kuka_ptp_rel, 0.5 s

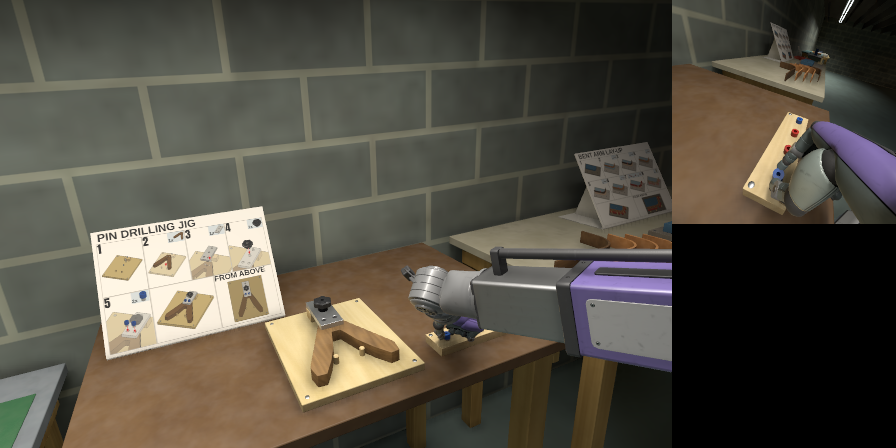R joints -3 77 102 -45 -74 131, 676 -111 38, 40 -13 -91, -30 -95 0, 0, tips 16 33 121, 17 59 122, 7 32 72, -8 28 66, -17 30 58. Torso joints 707. Base. Camera 237 531 541, 74 -60 -31, -64 -76 -7

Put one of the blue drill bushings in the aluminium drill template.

PTP_REL {A1 -2.60, A2 4.67, A3 24.8, A4 0.84, A5 -2.60, A6 -4.28}
SET_thumb({thumb_x 0.5, thumb_y -3.9, thumb_z 1.5})
SET_index({index_x -1.5, index_y 4.9, index_z 1.1})
SET_middle({middle_x 0.0, middle_y 0.7, middle_z 0.0})
SET_ring({ring_x -0.9, ring_y 0.9, ring_z -0.8})
SET_little({little_x -0.3, little_y 0.5, little_z -1.0})
